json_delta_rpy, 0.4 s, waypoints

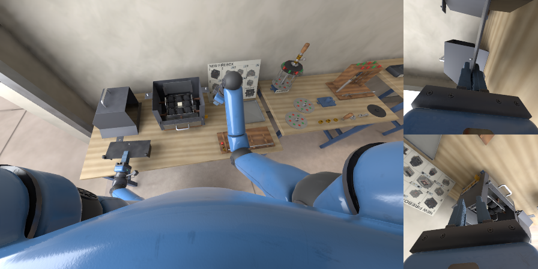R 614 -123 336, 40 11 -91, -79 55 -28, 26. L 426 452 95, 100 -1 -2, -2 -1 -100, 9. Base. Camera 97 -2 905, 47 -3 -88, -6 -100 0

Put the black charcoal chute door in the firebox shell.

{"right": {"position": {"x": 9.2, "y": 154.9, "z": 55.6}, "rotation": {"roll": 17.1, "pitch": 10.1, "yaw": 1.4}}, "left": {"position": {"x": 35.1, "y": -41.4, "z": 139.1}, "rotation": {"roll": -5.0, "pitch": -21.4, "yaw": -15.5}, "grip": 0.00}, "base": {"forward": -0.1, "left": -0.1, "turn_left": 0.0}}
